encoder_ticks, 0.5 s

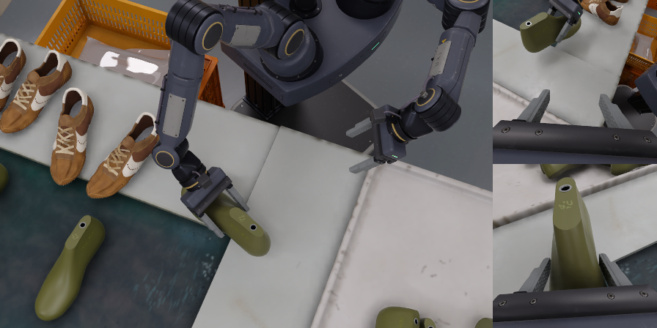R joints 84 23 3 107 67 52 40, 288 -569 83, 77 7 -64, 7 -100 -2, 76. L joints -24 83 72 43 136 -85 -66, 405 -296 229, -44 -48 -76, -74 68 0, 79. Torso joints 488. Camera 759 -879 1534, -34 27 -90, 68 73 -4
3000,2314,2081,3269,2810,2634,2503,76,1777,2993,2873,2534,3597,1079,1296,79,488

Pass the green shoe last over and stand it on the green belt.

3035,2333,2081,3197,2925,2544,2598,66,1776,2992,2873,2533,3598,1077,1296,79,486
